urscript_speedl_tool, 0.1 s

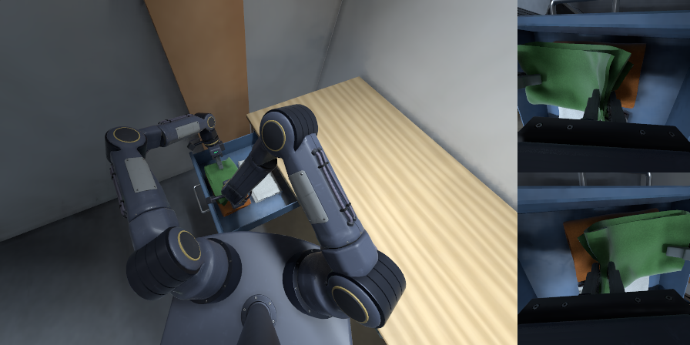R -112 788 340, -16 92 35, -38 -39 84, 13. L -181 788 487, 17 92 -35, -38 39 84, 13. Base. Head 6 60. Camera 1554, 0 87 50, 100 0 0

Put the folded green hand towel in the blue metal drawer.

speedl(in_tool([0.005, -0.042, 0.087, 0.00, 0.00, 0.00]), a=5) # right
rq_move(237) # right
speedl(in_tool([-0.001, 0.041, 0.085, 0.00, 0.00, 0.00]), a=5) # left
rq_move(235) # left
set_base([0.000, 0.000, 0.00])
set_head([0.00, 0.00])
